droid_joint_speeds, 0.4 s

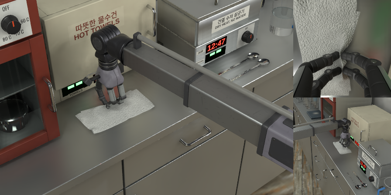R joints -54 212 211 0 -90 9, 578 733 865, 0 0 -100, 71 71 0, 0, tips 19 -11 142, 18 5 140, -18 8 141, -18 -9 142. Torso joints 781. Camera -611 442 1908, 76 11 -64, 14 -99 -1

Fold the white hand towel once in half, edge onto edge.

[-0.02, -0.061, -0.061, -0.06, 0.44, 0.03, 0.95, 0.000, -0.016, 0.011, 0.000, 0.023, 0.012, 0.000, 0.024, 0.014, 0.000, -0.024, 0.016, 0.000]
